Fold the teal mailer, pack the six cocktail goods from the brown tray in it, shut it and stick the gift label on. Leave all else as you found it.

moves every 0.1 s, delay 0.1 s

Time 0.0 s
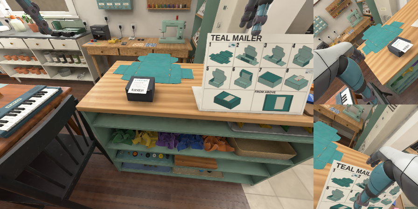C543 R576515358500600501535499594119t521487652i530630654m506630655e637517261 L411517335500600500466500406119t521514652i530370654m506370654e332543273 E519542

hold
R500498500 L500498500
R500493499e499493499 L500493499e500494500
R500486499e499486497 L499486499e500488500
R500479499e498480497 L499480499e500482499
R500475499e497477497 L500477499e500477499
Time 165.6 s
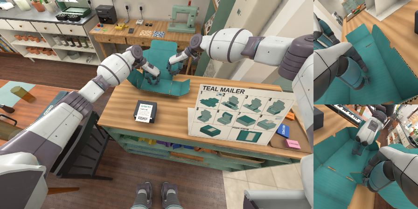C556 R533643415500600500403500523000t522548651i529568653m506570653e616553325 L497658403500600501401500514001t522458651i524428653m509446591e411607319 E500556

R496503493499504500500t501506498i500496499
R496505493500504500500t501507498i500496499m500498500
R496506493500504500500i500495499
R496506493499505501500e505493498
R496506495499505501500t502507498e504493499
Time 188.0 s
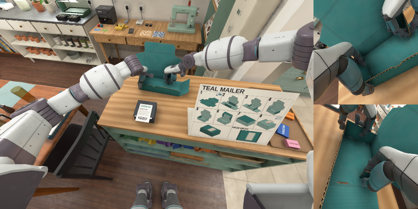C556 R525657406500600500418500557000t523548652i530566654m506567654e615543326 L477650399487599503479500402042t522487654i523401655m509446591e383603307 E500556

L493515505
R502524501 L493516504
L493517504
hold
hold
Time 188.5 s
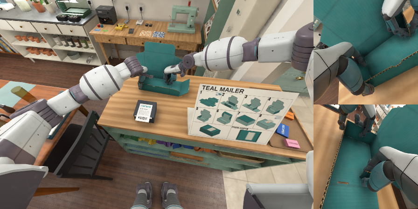C556 R525657406500600500418500557000t523548652i530567654m506568654e615543327 L477651400487599505479502402042t522487654i523402655m509446591e383603307 E500556

L493514504
L493511504
R502523501 L493511504
L493511504
R502522501
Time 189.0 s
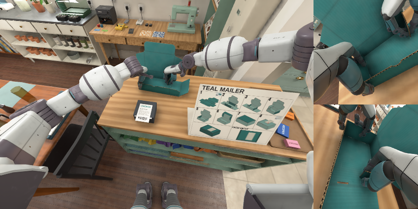C556 R525656405500600500418500557000t523548652i530567654m506568654e615543326 L477651399487599504478501402043t522487654i523401655m509446591e382603306 E500556

hold
hold
L491511504
hold
L490511505
hold
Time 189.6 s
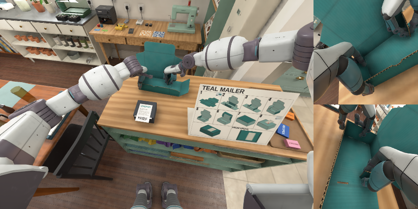C556 R525656405500600500418500557000t523548652i530567654m506568654e615543326 L476650399487599504478501402043t522486654i524401655m509446591e382603306 E500556

R502523501
L491511504
L490511505
R502524501 L490511505
hold
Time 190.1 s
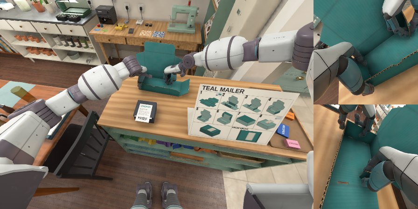C556 R525656405500600500418500557000t523548652i530567654m506568654e615543326 L476651399487599504478501403042t522486654i525401655m509446591e382603306 E500556

L490511505
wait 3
L490513505
L489516505
L488519505
L488521505
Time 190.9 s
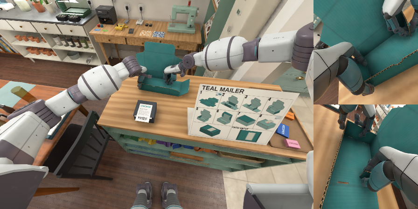C556 R525657406499600500418500557000t523548652i530567654m506568654e615543326 L475651400488599504477501403042t522486654i525401655m509446591e381603306 E500556

L488522505
R502524501 L488523505
L487524505
hold
hold
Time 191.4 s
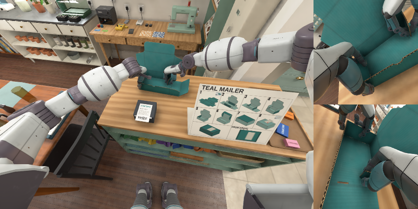C556 R525657406499600500418499557000t523548652i530567654m506568654e615544327 L475651401488599506477503403042t522487654i525402655m509446590e381604305 E500556

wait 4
L488525505
L489527504
L489529504
L489530504
hold
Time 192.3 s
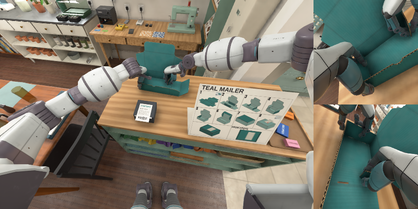C556 R525657406499600500418499558000t523548652i530567654m506568654e615544327 L475651401488599508477505403042t521487654i525403655m509446590e381604305 E500556

L489531504
hold
L489532503
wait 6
L489528503
L489526503
L490523504
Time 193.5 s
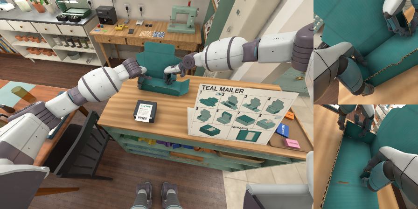C556 R525657406499600500418499558000t523548652i530567654m506568654e615543327 L475651400488599508478505403043t521487654i525403655m509445590e381604305 E500556

L490520503
hold
L490520504
hold
hold
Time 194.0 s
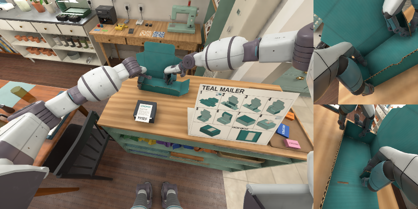C556 R525656406499600500418499557000t523548652i530567654m506568654e615543326 L475651400488599506477503403042t521487654i525402655m509445591e381604305 E500556

R502525501498500499500
R502525502496500500500
R502526502495500500500
R502526502494500500500
R502526502495500500500
hold
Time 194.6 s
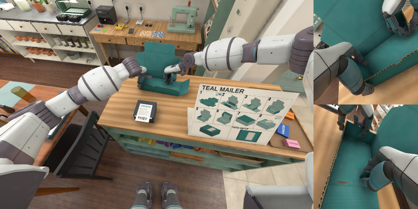C556 R525657406498600496418501557000t523548652i530567654m506567653e616546326 L475651400487599505477502403042t521486654i525402655m509446591e381604305 E500556

R502527501
hold
hold
hold
L490522504
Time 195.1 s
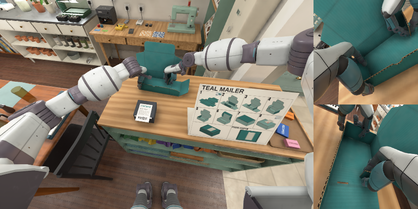C556 R525657406498600496418500557000t523548652i530567654m506567653e616547326 L475651400487599505477502403042t521486654i525401655m509445591e381604305 E500556

L490524504
L489526504
L489527504
L489528504
hold
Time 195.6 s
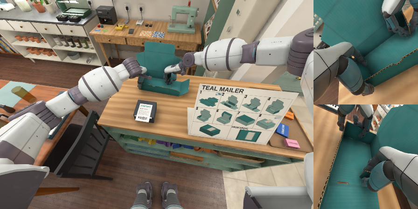C556 R525657407498600496418500557000t523548652i530567654m506567653e616548326 L475652401487599507477504403042t521486654i525402655m509445591e381604305 E500556

hold
hold
hold
R502526502
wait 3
L489527504
hold
hold
R502523501t500503499i500499499
R502520501t499500500i500499500
R502517502t500499500i500501500
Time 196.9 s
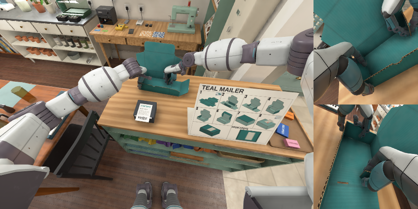C556 R525657406498600496418501557000t523548652i530567654m506567653e616547326 L475651400488599507477504403042t521486654i525402655m509445590e381604305 E500556

R502513502497500499500m500501500
R502507502498494499500t500499500i500501500
R502501502499488499500t500499500i500501500m500501500
R501494502500485499500t500495500i500505500m500505500
R500490503501485499500t500489501i500511501m500512501e501505498
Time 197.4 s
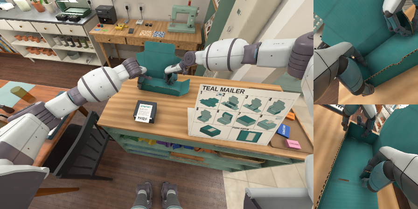C556 R526656404499600496413502549002t522546652i530569654m506569653e618550324 L475651400487599508478505403042t521487654i525403655m509446590e381604303 E500556

R504490502499488499500t499483501i500514501m500515501
R507491502497491498500t499482501i500513501m500513501
R510491503496492498500t499491500
R510491503496493498500t500507500i500497500m500498500
R512492500496495498500t500511500i500493500m500492500
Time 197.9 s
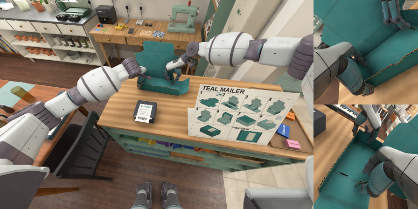C556 R529647405503600496405504530038t521527653i530585655m506585654e619550323 L475651400488599507478504403042t521487654i526403655m509446590e381604304 E500556

R513492496496497498500t500513500i500494500m500489500
R515494493496498498500t500505500i500494500m500496500e509490494
R517497492497498497500t500503500i500494500m500496500
R518500491t500503500i500494500m500502500
R518504488498500498500i500494500
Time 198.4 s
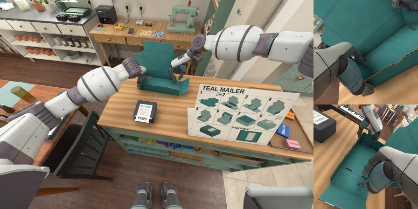C556 R538640401507599492403508523017t521539653i530576655m506577654e623545320 L475651400488599507478504402042t521488654i526403655m509446590e381604304 E500556

R518507489498500497500t500504500i500494500
R516510491498500497500t500504500i500494500
R510515495t500504500i500494499e506501496
R505518498t500504500e502504499
R501520501t500504500i500497500e498507501
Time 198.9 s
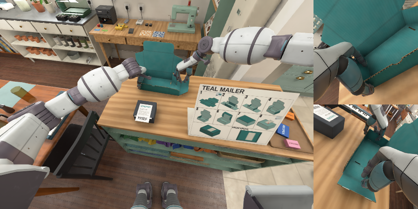C556 R547642394510599491403512523008t522545653i530567655m506578654e630544315 L475651400488599507478505402042t521487654i526403655m509446590e381604304 E500556

R498520505t500504500
R496515514500501500500t500504500
R495512523500502499500t500503499i500497499m500501501
R493508530500502499500t501513495i499490496m500497499
R492504529501502499500t503525490i499483492m500491497e483503513
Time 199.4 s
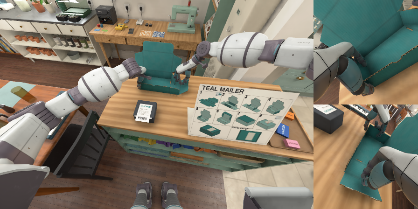C556 R546648398510599491404512524002t522549653i530565655m506577654e627548317 L474652401487599508479505402042t521487654i525403655m509446590e381604304 E500556

R487505514503503500500t504533485i499478489m500489496e492498507
R481505499504504500500e501494500
R477506491505504501500e504492498
R476505492505504501500i500477489m500498499
R477506497506504501500
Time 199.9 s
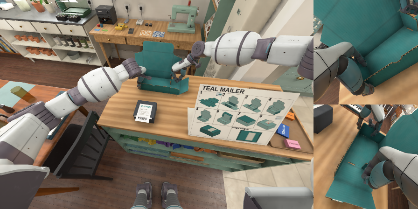C556 R539648402509599496405510531000t519555651i528565655m506567651e623547320 L474651400487599508479505402042t522487654i525403655m509446590e381604304 E500556

R477506503506504502500
R477505507507505503500
R477506508507504502500e491491507
R477506513507500500500e485493511
R478506519506497499500e481500512
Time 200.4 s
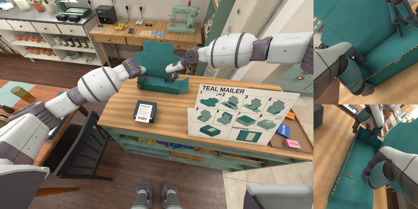C556 R527649402506600508408503539000t519555651i529564655m506567651e621543322 L474651400487599508479505402042t522487654i525403655m509446590e381604304 E500556

R483506522503495499500
R489504521501494500500
R495505513500496500500
R498504507500498500500
R499503504
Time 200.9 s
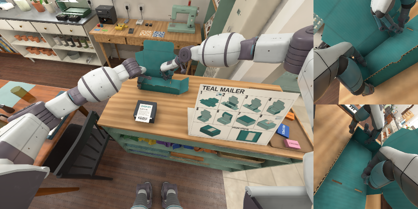C556 R520650410506599514405502532000t519555651i529564655m506567651e614547326 L475652400487599508479505402042t522487654i525403655m509446590e381604304 E500556

hold
hold
hold
hold
R499504504
hold
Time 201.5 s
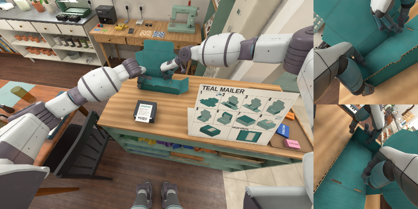C556 R520650410506599514405501532000t519555651i529564655m506567651e614547326 L474652400487599508479505402042t522487654i525403655m509446590e381604304 E500556

R498505504
hold
hold
R499503504
R498502506
R496501511500498500500
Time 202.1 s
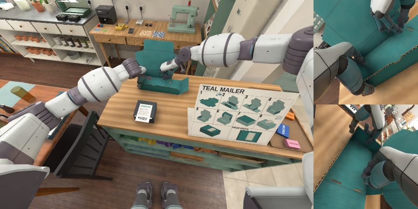C556 R520650410506599514405501532000t519555651i529564655m506567651e614547326 L475652400487599508479505402042t522487654i525403655m509446590e381604304 E500556

R494500514501496500500
R494500516501495500500
R498499509500498501500
R505500495499503501500e508490496
R513500486497506501500
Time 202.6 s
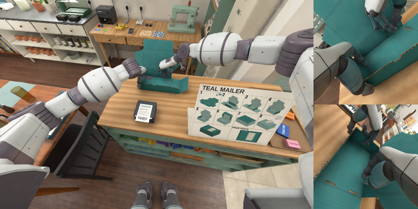C556 R518648414505599516404500527000t519555651i529564655m506567650e612551327 L474652400487599508479505402042t522487654i524403655m509446590e381604304 E500556

R520499483496506501500
R527502487493502499500
R533502496489496497500
R535501506486493496500e502509499
R535501513486491496500e493508505
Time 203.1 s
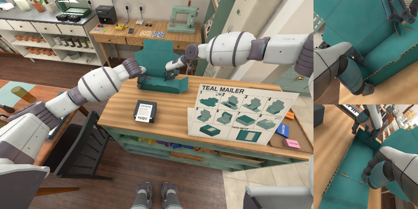C556 R530647406506600507405504531000t519555651i529564655m506567651e621547322 L474652401487599508479505402042t522487654i524402655m509446591e381604304 E500556

R526494508489492498500
R513485492492495501500
R505479479494498502500
R503477474495498502500
R501483480496498502500e515489489
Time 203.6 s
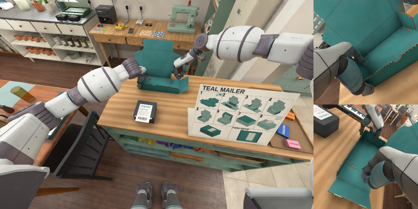C556 R542640402507599491402509519000t519555651i529564655m506567651e624547319 L474651400487599508479505402042t522487654i524403655m509446590e381604303 E500556

R500494492
hold
hold
R498503505
R499502504499500500500
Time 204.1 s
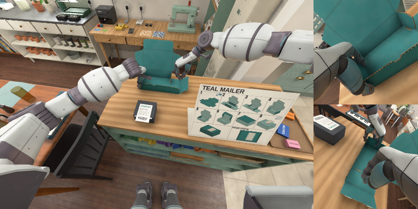C556 R543635395506599489402507517000t519555651i529564655m506567651e628544316 L474652400487599508479505402042t522487654i524403655m509446590e381604304 E500556

L494526500
R499503504 L494521499
L495513498
L494500499
L494486500494499500500i497498500
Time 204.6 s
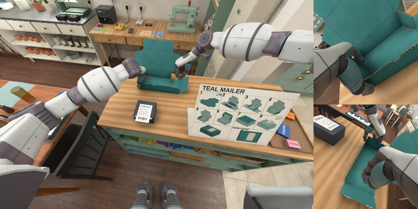C556 R543635395505599488402507517000t519555651i529564655m506567651e628544316 L474651399487599506479503402043t522486654i524401655m509445591e381604303 E500556

L492478503495499494500i498498500
L492479503495498488500
L489490503494498486500
L488497505494499485500t500501500i500499500m500500502
L488500507495499484500e486498488
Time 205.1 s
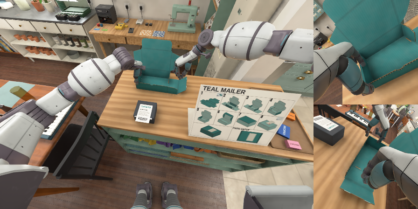C556 R543634395505599488402507517000t519555651i529564655m506567651e629544315 L471642400500600498481498402043t521486654i522399655m509446591e377601302 E500556

L488502507495498484500i500498500
L488502506495498485500
L489503506496499484500
L489506506496499483500i499499499
L489508507497499482500i499500499
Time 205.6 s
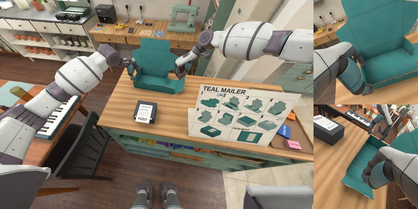C556 R543634395505599488402507517000t519555651i529564655m506567651e629544315 L466640403527596489482494402044t521486654i522397655m509446593e371600296 E500556

L490510507497500481500
L490512507497500481500
L491514507497500481500
L492515508497499481500
L492516508497499481500i500499501
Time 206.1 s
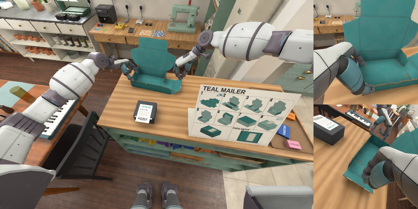C556 R543635395506599488402507517000t519555651i529564655m506567651e629544315 L463643407557581484480495402044t522487654i521398654m509446593e370606290 E500556

L492520508497500481500
L492522508497500481500t497498499
L493524508497499482500t495496499e519522496
L495522505497499489500t493494499i496498499
L498519503497499496500i496497499
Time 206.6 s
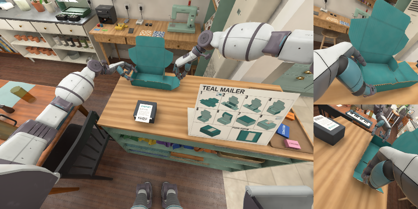C556 R543635395505599488402507517000t519555651i529564655m506567651e628544316 L460646412581556481478499402048t524491653i525400655m509446593e377616288 E500556

Lt495493500i493496499
Lt496492500
Lt497492500i492496499
Lt497491500i491496499
Li493496499
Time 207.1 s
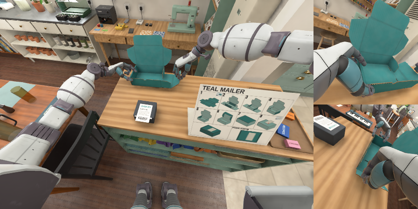C556 R543635395505599488402507517000t519555651i529564655m506567651e628545316 L459646413584552483479501402046t520489653i525399655m509446593e379618288 E500556

Lt501498500i498499500
Lt501503501i498494499m499499503
Lt500519500i499476494m498489520
Lt501537493i500461488m497452545
Lt500548480i501450481m499411539
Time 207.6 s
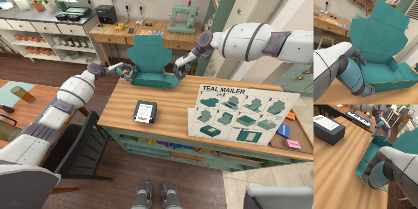C556 R543635395505599488402507517000t519555651i529564655m506567651e628545316 L459647412584552483479502402053t521493654i528396654m507444599e379618287 E500556

Lt500536480m500413521
Lt496521484i497484490m499436496
Lt500507492i497491491m501466488
Lt501503496i495497495m502474487
Lm503481488
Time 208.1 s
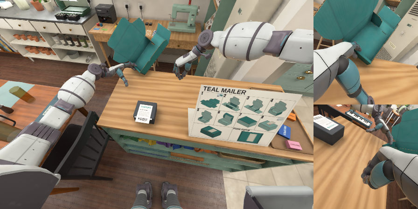C556 R543635395506599488402508517000t519555651i529564655m506567651e629544314 L460649411583552481479497402119t519543632i533340631m504347636e379617286 E500556

Li495500499
Li496502500m504495496
Li496503501m504499499
Li496503502m505502502
Lm505505504
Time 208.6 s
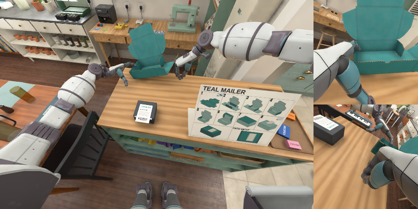C556 R543635395506599488402508517000t519555651i529564655m506567651e629544314 L460650411583552480479497402119t521544630i531339628m504329624e379617287 E500556

Li496502502m505507505
Lm505508505
Li495500501m505508505
Li495499500m505508505
Li495498499m506509505
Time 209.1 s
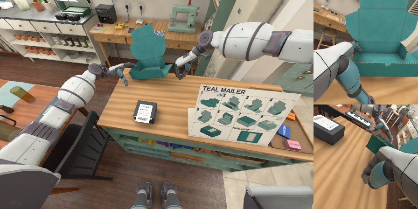C556 R543635395505599488402507517000t519555651i529564655m506567651e629544315 L460650412583552481479497402119t521544630i531342631m504334628e379617287 E500556

R502500499 Lm506510505
R510495498 Li494497497m506510505
R519487498 Li494496497m506510505
R519472498e513486489 Li494495496m506510505
R513458498e511479490 Lm506510504
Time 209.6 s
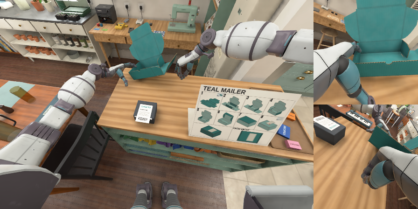C556 R547632394506599488402508517000t519555651i529564655m506567651e632543312 L460650411583552481479497402119t521544630i531344633m505337630e379617286 E500556

R505449499e507476493 Li494494495
R501449500e504478495
R497452501e501479498 Li494493494m507507503
R494455501e498480500 L500501500
R487462502e493483504
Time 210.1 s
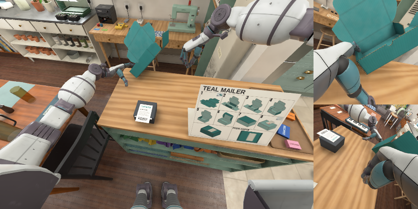C556 R550607394505599489402507517000t519555651i529564655m506567651e635532309 L460650411583552480479497402119t521544630i530340631m505343633e379617287 E500556

R480469503e489485508 Lm507502501
R478483504e488491510 L501501499501500502500
R480494504e488497510 L501502499501500504500i493502501m506497499
R481499504e488499510 L503500499502500505500i493504502m506496499
R482498505e488498509 L504499499503501506500i493505503m506495498
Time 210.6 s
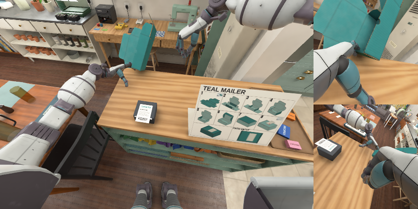C556 R541594395506599488402508517000t519555651i529564655m506567651e631525312 L460650411582555481479497402119t521544630i531335626m506346634e379617287 E500556

R482501504e488499510 L505503497504501508500i492506504m506494498
R481499504e489499509 L504501498504500508500i492507505m506493497
R481498504e488498508 L504502498504500509500i492508505m505492496
R481500504e488499508 L504502498504500509500i492509505m505492495
R483504505e488501508 L505502498504500509500i492510506m505492495
